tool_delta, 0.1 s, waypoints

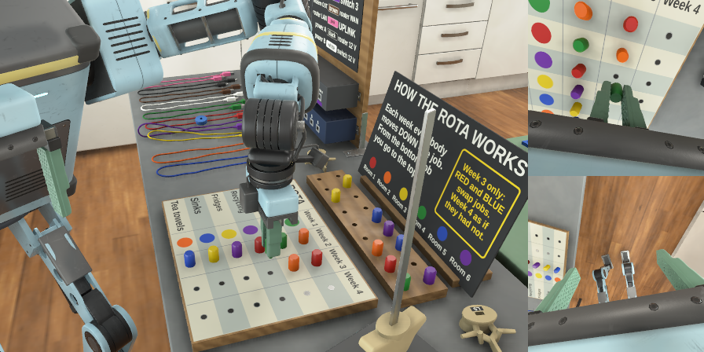R -247 264 356, 0 100 0, -69 0 -72, 110. L 5 484 609, -1 100 0, 29 0 -96, 16. Base. Camera 1307, -1 51 86, 100 1 0

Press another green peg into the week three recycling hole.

R500500500 L500501500500500501484 B500500500
